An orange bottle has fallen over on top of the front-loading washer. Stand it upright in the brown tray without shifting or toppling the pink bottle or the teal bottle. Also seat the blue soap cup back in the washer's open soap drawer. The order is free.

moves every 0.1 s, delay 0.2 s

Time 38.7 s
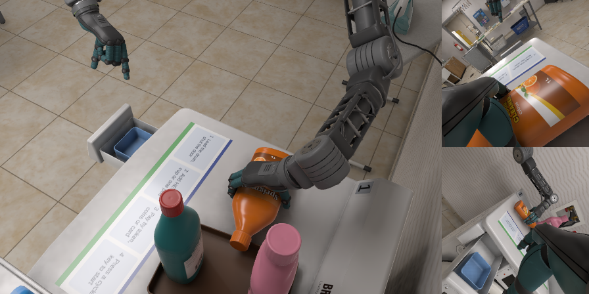C552 R426657431487591460587491452066t515492624i515602625m506543574r490540566e403645543 L518679352498600495590500456096t515516621i521392623m504403625r488402622e585640415

Lt500470503i499518504m500510500r500505501
Lt501470503i499521504m500511499r500506501
L501501500i499520504
Lt500473503m500512499
Li500516504
L500499501
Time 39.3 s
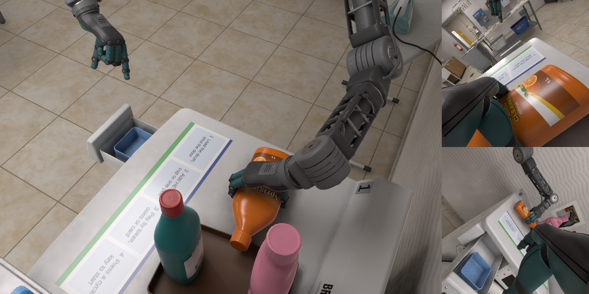C552 R426657431487591460587491452066t515492624i515602625m506543574r490540566e403645543 L518679351498600495590500456095t515510623i521397625m504404625r488403622e586640415

L501492503496497499500
L503484506493495498500
L503475507489491497500i500521505r500505500
L502472504487488497500
L500475500486486496500
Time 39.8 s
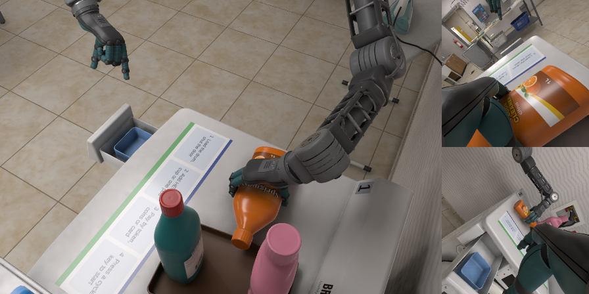C552 R426657431487591460587491452066t515492624i515602625m506543574r490540566e403645543 L519676353502599487592493463096t516511623i522394624m504404625r487403622e592642417

L499476498487485495500
L499479497488484495500t499472503r501506501
L499481496488484495500
L499484496489485495500
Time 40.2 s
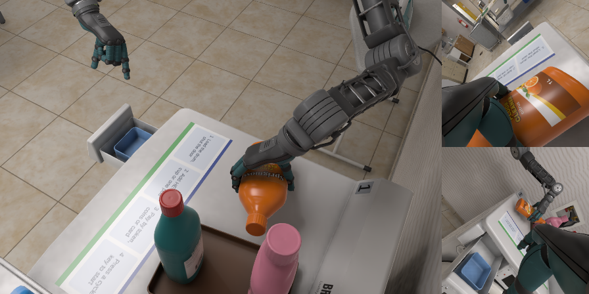C552 R426657431487591460587491452066t515492624i515602625m506543574r490540566e403645543 L519668353512595472597483482096t516511623i522394624m504404625r487403622e599641418

L499484497489485495500
L499484496488485494500
L499485495488484494500t497472503i498521505r500505500
L499485496488485494500
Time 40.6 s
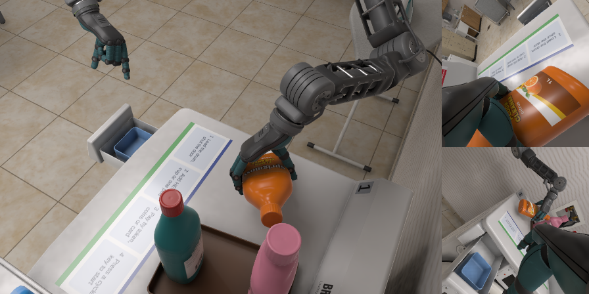C552 R426657431487591460587491452066t515492624i515602625m506543574r490540566e403645543 L520663351526589461597475507096t517511623i522394624m504404625r488404622e600640418

L499485496488485495500
L499486496486486494500
L500488495485487494500t496472503i499520505m501511500r501506501
L501491495485489493500
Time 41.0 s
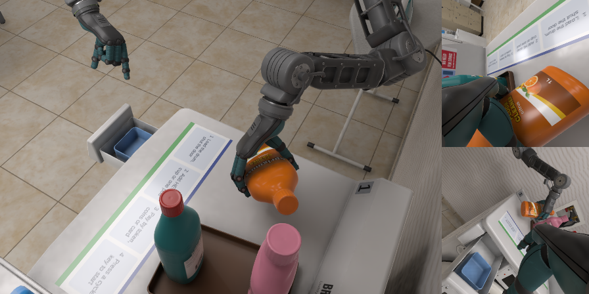C552 R426657431487591460587491452066t515492624i515602625m506543574r490540566e403645543 L521657349544577453589471536096t517511623i521394624m504404625r488404622e597639417

L502493495484491493500
L502494494483493492500t495473503r500505500
L503496494482494492500
L504498494482496492500
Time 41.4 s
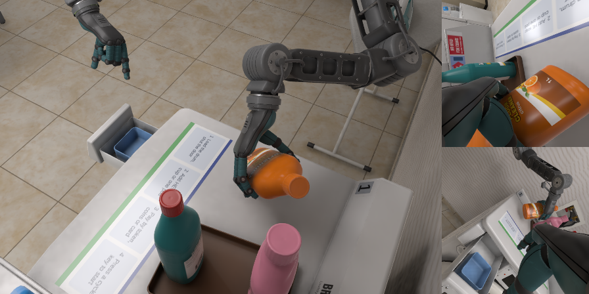C552 R426657431487591460587491452066t515492624i515602625m506543574r490540566e403645543 L522654347556562445581473552096t517511623i522394624m505404626r488404622e595640416

L505499494481497491500
L505499493481497491500
L505499493481497491500
L505499493482497492500t494473502
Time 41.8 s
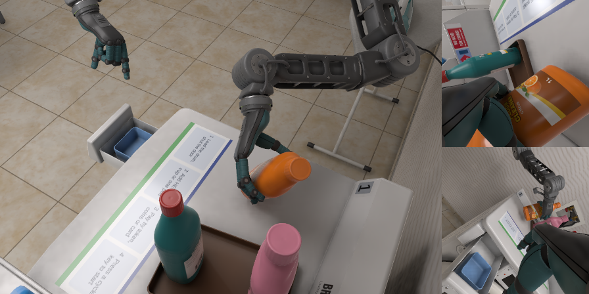C552 R426657431487591460587491452066t515492624i515602625m506543574r490540566e403645543 L525654344567536435574480565096t517511623i522394624m505404626r488404622e595641417

L506500493482497491500
L505500492482497492500
L505500493483497492500
L503499495487498494500
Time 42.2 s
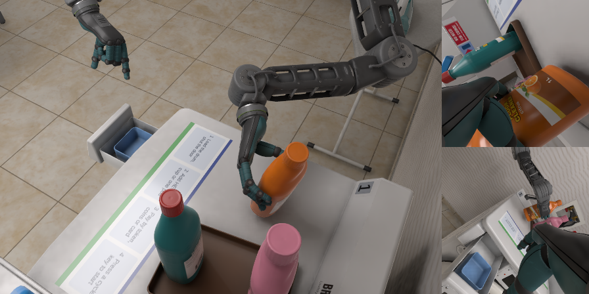C552 R426657431487591460587491452066t515492624i515602625m506543574r490540566e403645543 L527654342572514432569488571096t517510623i522394624m505404626r488403622e594643418

L503498496491498495500e497499499
L501497497495499498500t493474502r500506501e499497498
hold
hold
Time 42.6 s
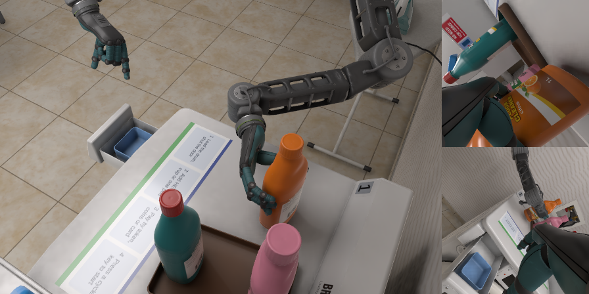C552 R426657431487591460587491452066t515492624i515602625m506543574r490540566e403645543 L528653340575496434566495575096t517510623i522393624m505404626r488403622e593644418

hold
hold
hold
L501497497
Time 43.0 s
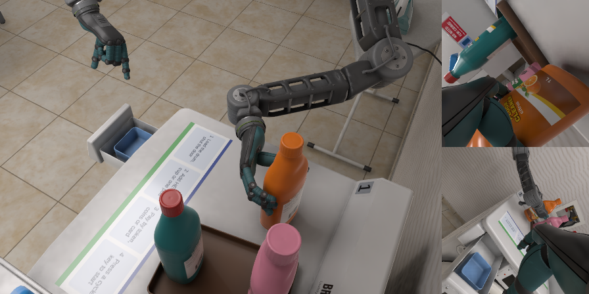C552 R426657431487591460587491452066t515492624i515602625m506543574r490540566e403645543 L528653340575496434566496575096t517510623i522393624m505404626r488403622e593643418

hold
Lt492474502i498521505r500505500
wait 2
L501503499
L501509498501500501500
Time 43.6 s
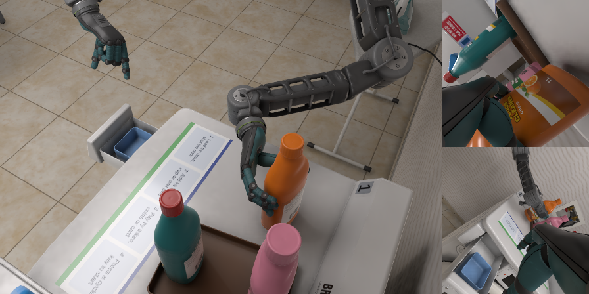C552 R426657431487591460587491452066t515492624i515602625m506543574r490540566e403645543 L528653340575496434566496575096t516510623i522394624m505404626r488403622e593643418

L502512498501500502500
L502510499501500503500
L501505499
L500502499t494482502i499516504m500509500r500505501
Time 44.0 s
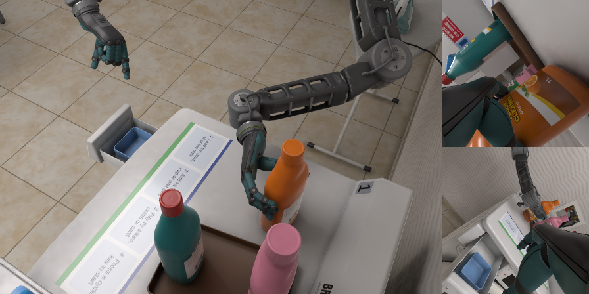C552 R426657431487591460587491452066t515492624i515602625m506543574r490540566e403645543 L529658339575499434566496575096t516510623i522394624m505404626r488403622e593645419

Lt499494501i500505502m500503500r500502500
Lt501501500i500499500m500499500r500499500
Lt501503500i500494497m500497500r500497500
Lt501504499i500494497m500495500r500495500
L499501500t500510495i499487491m500481494r500483495
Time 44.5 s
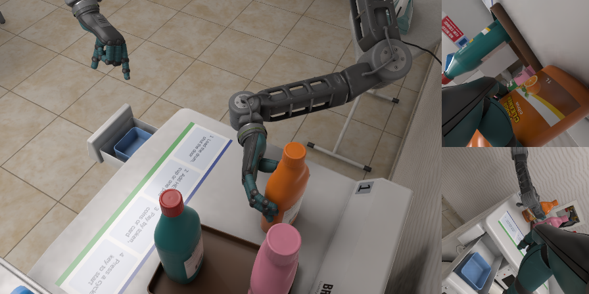C552 R426657431487591460587491452066t515492624i515602625m506543574r490540566e403645543 L529658339575499434566497575096t516513622i522391623m505402626r488402622e593645419

Lt499510493i499486489m499484494r500486495
L500501500i499491492r499489495
Lt500502498i500502500
Lt497496502i500507506
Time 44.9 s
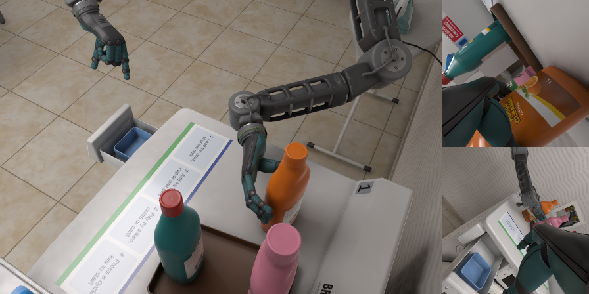C552 R426657431487591460587491452066t515492624i515602625m506543574r490540566e403645543 L529658339575499434566497575096t516525617i521379615m505386621r488387618e593645419

Lt499496502i500507505r500499500
Lt500497501
L500499500t503499501
L500494500502500503500
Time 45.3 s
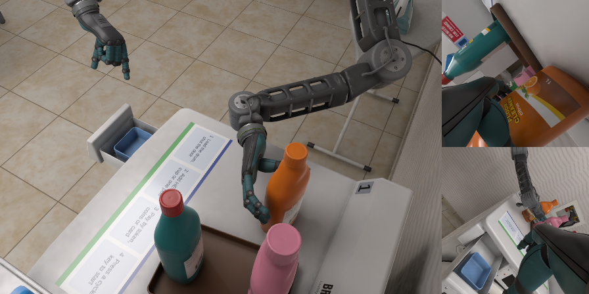C552 R426657431487591460587491452066t515492624i515602625m506543574r490540566e403645543 L529659339575499434566497575096t514522617i521385619m504385620r488384616e593645419

L499488500505500507500t501500500
L499482500509500511500t499500500
L499477501511500513500
L499474502512500515500t499500500
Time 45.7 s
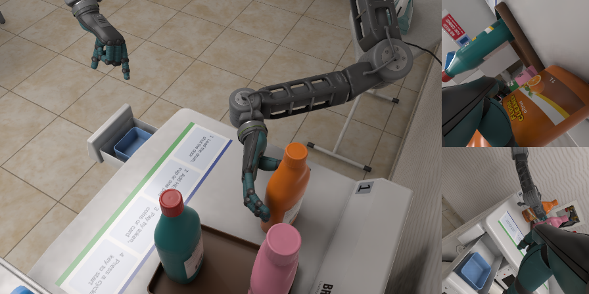C552 R426657431487591460587491452066t515492624i515602625m506543574r490540566e403645543 L529656339575507434567497575096t516521618i521385619m504385620r488384616e594644418

L499474501513500516500
L499474501513500516500
L499475500513501516500t500495503i500504503m500506504r500506504
L500478500513503514500t500489506i500510506m500512505r500512505e505490496
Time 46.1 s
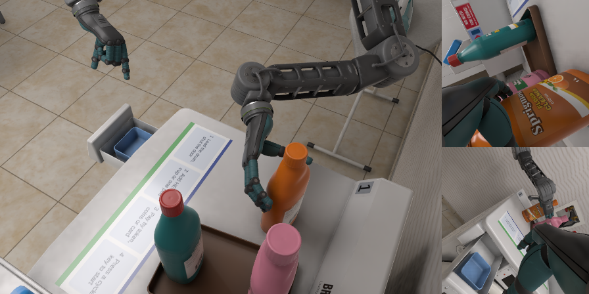C552 R426657431487591460587491452066t515492624i515602625m506543574r490540566e403645543 L528646340569537438567498574096t515521618i521385619m504385620r488384616e595641417

L501481500514505513500i500511506m500512505r500513504e509489497
L501485500514508513500t500488504i500514504m500512502r500512502
L501487500514509512500t500489502i500512502m500512501r500513501
L502488500513510512500i500513500m500512500r500513500
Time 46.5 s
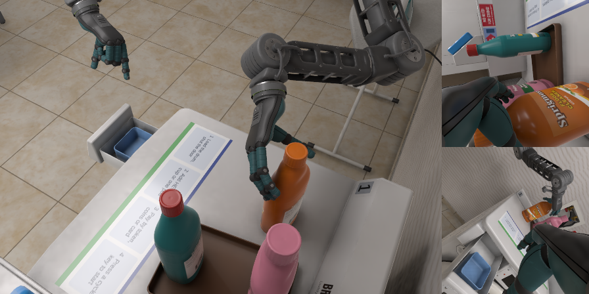C552 R426657431487591460587491452066t515492624i515602625m506543574r490540566e403645543 L528639340558558442572498570096t515512623i521395624m504396625r488396621e598637416

L502488500513510512500t500497500i500511500m500512500r500512500
L502488500513510512500t500492500i500511500m500512500r500512500
L501489499514510511500t500489500i500511500m500511500r500505500
L501489499513509511500i500504500m500505500r500505500
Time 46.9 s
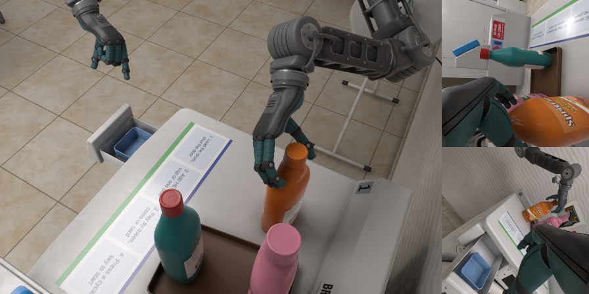C552 R426657431487591460587491452066t515492624i515602625m506543574r490540566e403645543 L528635341539576448581499558076t515502625i521411626m504411625r488412621e602635416

L502490499512508510500t500491500i500504500m500504500r500504500
L502492499509507509500t500499500i500502500
L501494499507505506500t500490499i500509499m500506499
L500497500504503503500t500497500i500501500m500501500
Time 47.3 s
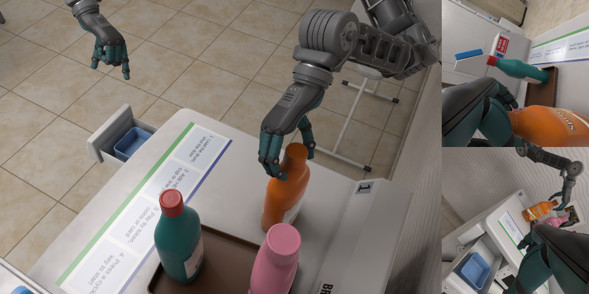C552 R426657431487591460587491452066t515492624i515602625m506543574r490540566e403645543 L527631341521589459588501547056t515490625i521419626m504419625r488419622e603633415

Lt500497500
hold
Lm500499500
hold
